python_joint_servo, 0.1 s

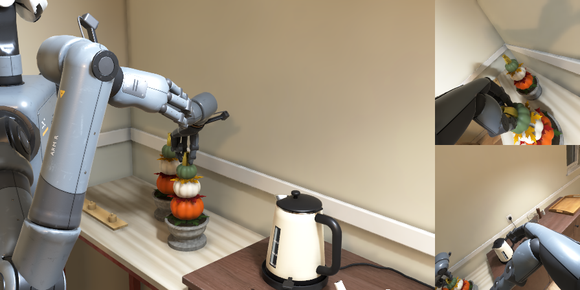R joints 18 52 43 131 -85 98 -104, 360 -202 622, 12 84 -53, 97 -20 -10, 96, tips 17 -13 122, 29 106 123, 6 107 125, -18 107 121. L joints 47 85 -57 116 74 -114 161, 463 433 299, -1 0 -100, 51 -86 -1, 21, tips 17 -27 124, 25 -65 125, 6 -65 125, -13 -40 66. Torso joints 743. Base. Camera 355 -1151 833, 12 95 -29, 99 -13 1
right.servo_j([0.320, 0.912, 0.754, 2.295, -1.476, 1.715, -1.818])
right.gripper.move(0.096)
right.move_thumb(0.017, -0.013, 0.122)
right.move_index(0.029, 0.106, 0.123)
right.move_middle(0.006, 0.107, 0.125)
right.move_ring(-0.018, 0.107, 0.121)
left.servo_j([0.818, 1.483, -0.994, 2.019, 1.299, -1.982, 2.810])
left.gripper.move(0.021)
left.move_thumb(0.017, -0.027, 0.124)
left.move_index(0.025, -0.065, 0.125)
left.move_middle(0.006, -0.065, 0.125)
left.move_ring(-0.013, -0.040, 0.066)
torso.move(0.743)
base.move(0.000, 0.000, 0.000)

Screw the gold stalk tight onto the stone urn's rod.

right.servo_j([0.319, 0.911, 0.757, 2.295, -1.475, 1.717, -1.819])
left.servo_j([0.792, 1.539, -0.998, 2.097, 1.221, -1.905, 2.674])
left.gripper.move(0.004)
left.move_thumb(0.018, -0.040, 0.120)
left.move_index(0.024, -0.057, 0.123)
left.move_middle(0.006, -0.058, 0.122)
left.move_ring(-0.013, -0.040, 0.064)
